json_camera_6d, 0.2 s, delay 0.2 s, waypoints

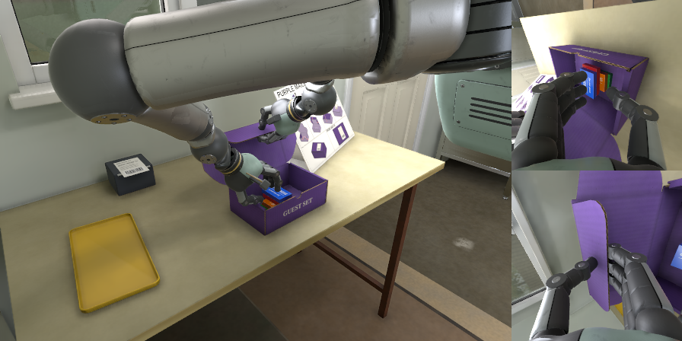R 22 -116 949, -51 20 84, 35 93 0, 0, tips 0 -7 143, 23 8 147, 0 7 148, -23 8 147. L 22 51 855, 50 44 75, -61 79 -6, 29, tips 0 24 145, 23 -23 147, 0 -23 147, -23 -23 147. Base. Camera 544, -2 -89 -46
{"right": {"position": [0.022, -0.116, 0.949], "rotation": [0.784, -0.296, 0.545, 0.355, 0.935, -0.003], "gripper": 0.000, "thumb": [0.000, -0.007, 0.143], "index": [0.023, 0.008, 0.147], "middle": [0.000, 0.007, 0.148], "ring": [-0.023, 0.008, 0.147]}, "left": {"position": [0.022, 0.051, 0.855], "rotation": [0.619, 0.425, -0.660, -0.610, 0.790, -0.062], "gripper": 0.029, "thumb": [0.000, 0.024, 0.145], "index": [0.023, -0.023, 0.147], "middle": [0.000, -0.023, 0.147], "ring": [-0.023, -0.023, 0.147]}, "base": [0.000, 0.000, 0.000]}

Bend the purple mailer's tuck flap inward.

{"right": {"position": [0.028, -0.113, 0.941], "rotation": [0.785, -0.298, 0.544, 0.369, 0.929, -0.023], "gripper": 0.000, "thumb": [0.000, -0.008, 0.143], "index": [0.023, 0.009, 0.147], "middle": [0.000, 0.008, 0.148], "ring": [-0.023, 0.009, 0.147]}, "left": {"position": [0.020, 0.062, 0.857], "rotation": [0.621, 0.410, -0.668, -0.603, 0.795, -0.073], "gripper": 0.051, "thumb": [0.000, 0.045, 0.148], "index": [0.023, -0.023, 0.147], "middle": [0.000, -0.023, 0.147], "ring": [-0.023, -0.023, 0.147]}, "base": [0.000, 0.000, 0.000]}
